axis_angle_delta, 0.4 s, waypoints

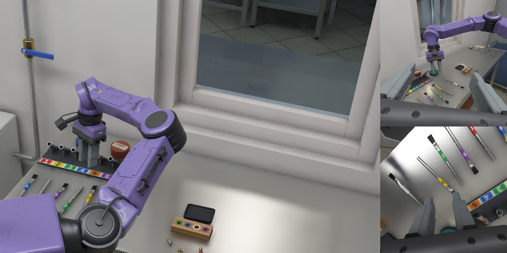R 555 -306 140, -10 8 -99, 89 46 -5, 32. L 466 37 342, 13 -99 -7, -98 -12 -18, 94. Camera -910 -83 1243, 78 -28 -55, -30 -95 6

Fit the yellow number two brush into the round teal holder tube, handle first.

right position: -2.3 0.8 -7.4; rotation: 0.20 0.08 0.98 34.4
left position: 0.0 0.0 0.0
